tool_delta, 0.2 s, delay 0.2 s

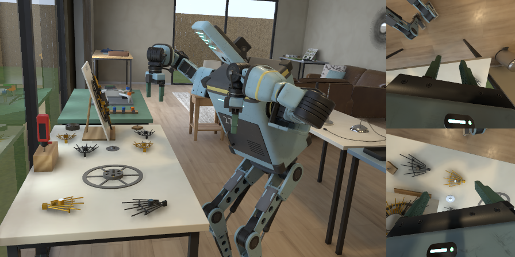R -173 342 1775, 0 100 0, 60 0 -80, 110. L 172 352 1295, 0 100 0, -16 0 -99, 45. Base. Camera 598, 1 27 96, 100 -5 0

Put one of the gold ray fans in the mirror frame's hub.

R500500500 L500500500500500500500 B508494483
